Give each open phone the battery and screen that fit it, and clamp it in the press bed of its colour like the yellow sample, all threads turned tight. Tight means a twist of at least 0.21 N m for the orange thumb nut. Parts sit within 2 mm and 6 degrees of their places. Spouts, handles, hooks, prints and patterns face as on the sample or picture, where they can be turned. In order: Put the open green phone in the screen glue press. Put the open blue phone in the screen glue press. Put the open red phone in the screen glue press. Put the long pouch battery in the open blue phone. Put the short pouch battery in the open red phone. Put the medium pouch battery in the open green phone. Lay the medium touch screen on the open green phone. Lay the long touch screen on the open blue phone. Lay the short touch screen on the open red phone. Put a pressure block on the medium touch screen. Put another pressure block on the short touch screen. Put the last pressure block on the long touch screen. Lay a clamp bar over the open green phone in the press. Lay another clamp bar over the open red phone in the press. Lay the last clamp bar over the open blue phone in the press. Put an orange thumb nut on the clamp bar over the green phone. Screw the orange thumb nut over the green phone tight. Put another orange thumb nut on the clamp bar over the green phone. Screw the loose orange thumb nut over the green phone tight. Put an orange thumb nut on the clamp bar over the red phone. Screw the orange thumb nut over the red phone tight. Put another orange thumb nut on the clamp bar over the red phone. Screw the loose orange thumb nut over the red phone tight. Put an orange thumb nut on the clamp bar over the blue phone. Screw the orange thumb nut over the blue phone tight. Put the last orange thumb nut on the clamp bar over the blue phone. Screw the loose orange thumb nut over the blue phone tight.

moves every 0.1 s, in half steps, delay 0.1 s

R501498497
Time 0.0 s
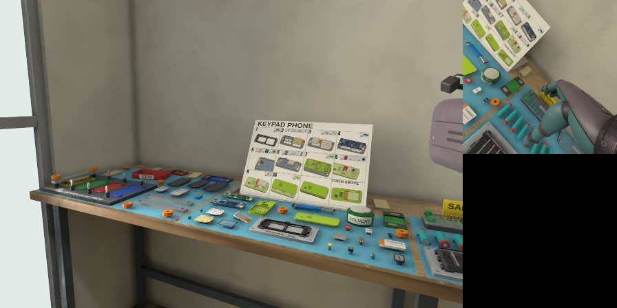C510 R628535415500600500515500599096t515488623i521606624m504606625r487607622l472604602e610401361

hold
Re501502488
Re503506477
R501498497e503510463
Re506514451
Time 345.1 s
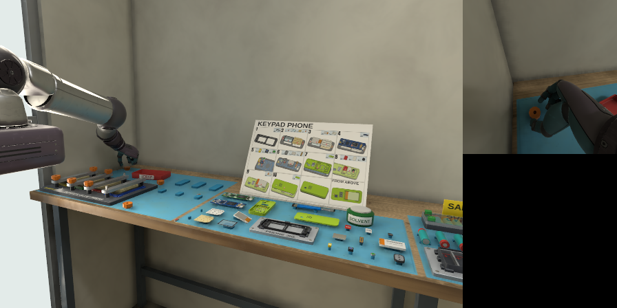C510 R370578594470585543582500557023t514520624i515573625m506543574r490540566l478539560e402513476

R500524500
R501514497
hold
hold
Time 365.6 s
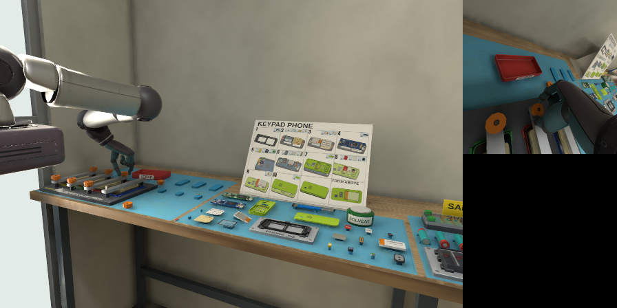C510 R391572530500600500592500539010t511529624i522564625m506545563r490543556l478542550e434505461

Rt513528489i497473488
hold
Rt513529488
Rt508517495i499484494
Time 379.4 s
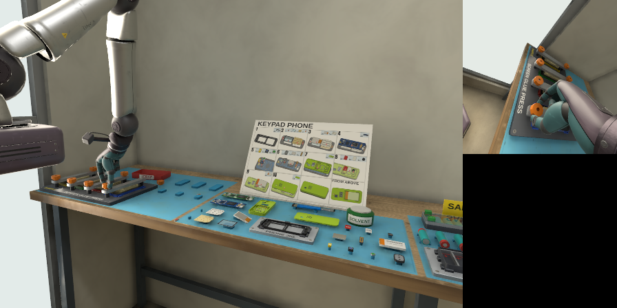C510 R393572484500600501428500569012t516527624i516564625m507545562r490543556l478542551e425436444

R499500494498572501500e421478543
R500500496500580500500
R503498497501580497500
R505498498503574497500t505516496
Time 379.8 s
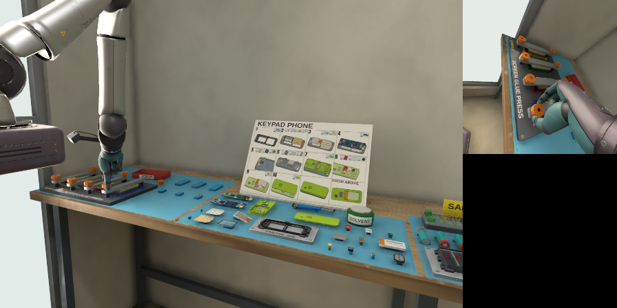C510 R393572484499600499458500591012t513527624i516564625m507545562r490543556l478542551e420434447

R505498498501558497500
R505498498501540497500
R503498497502524499500
hold
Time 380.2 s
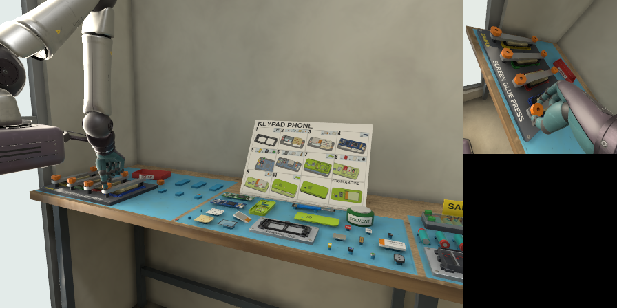C510 R393572484500600500487500599012t516528624i516565625m507545562r490543556l478542551e408433453

hold
R501498497500502500500
hold
hold
hold
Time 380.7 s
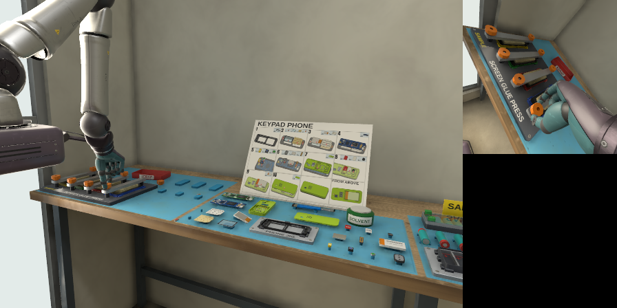C510 R393572484500600500490500600012t516528624i516565625m507545562r490543556l478542551e406433454

Rt501512497i501487496
Rt500504499i500495499
Rt500499500i500501500
Rt500497500i501503500
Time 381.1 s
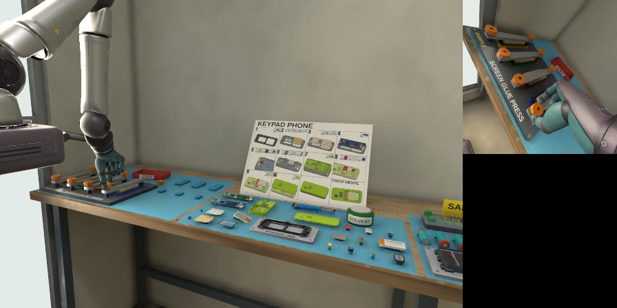C510 R393572484500600500490500600013t516528624i515566625m507545562r490543556l478542551e406433454

Rt500495500i501504500
Rt500494500i500505500m500499505r500500503l500500502
Rt499495500m500499506r500498506l500499503
Rm500500506r500499504l501497504
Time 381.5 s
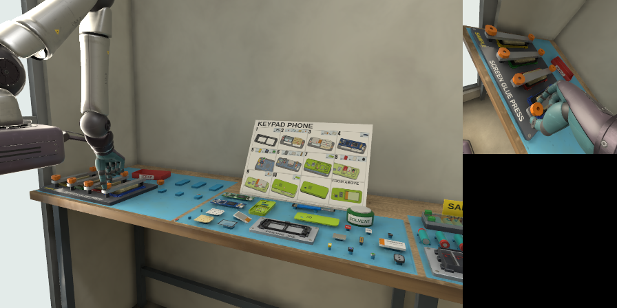C510 R393572484500600500490500600020t516522624i516572625m507544565r490543558l478542552e406432454

R500500500i499501500m499500506r500497504l501498505
R499500507m499499505r500498504l500500503
R493498514m500499504l500500503
R479498523m500500502
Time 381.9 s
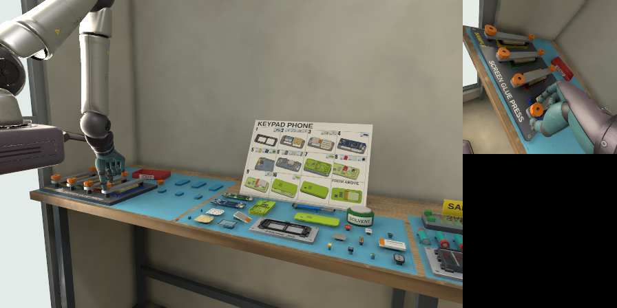C510 R393572484500600500490500600023t515520624i515573625m506543573r490540564l478540557e406433454

R466498526r500501501
R466498535r500501501l501500501
R476498548t502504500
R498498554t502508500
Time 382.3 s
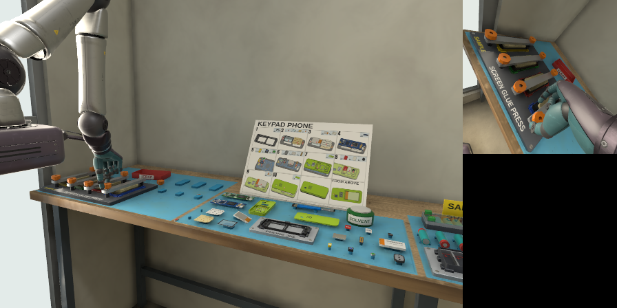C510 R389572488500600500490500600030t514513624i515573625m506544574r490540566l479539559e403433455

R522498549t500511500
R544498528t496511499
R554498502t494508499
R547500472t493503500
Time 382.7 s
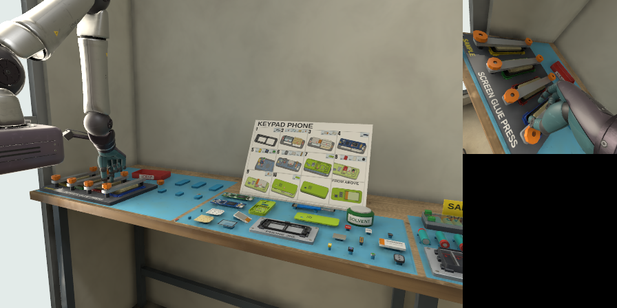C510 R391572495500600500490500600018t518525624i515573625m506544574r490540566l479539559e402433456

R529500452t495498500
R502500446t497496501
R479500448t499492501
R461502467t502490502
